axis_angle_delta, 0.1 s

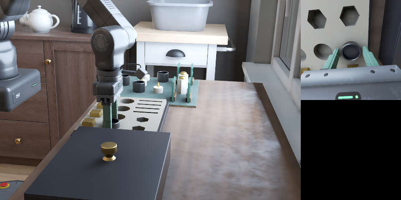R 545 -269 56, 0 0 -100, 1 -100 0, 58. Base. Camera 800 -1253 464, -14 94 -32, 99 15 1

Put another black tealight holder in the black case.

position: 0.0 0.1 1.2
base: 0.0 0.0 0.0
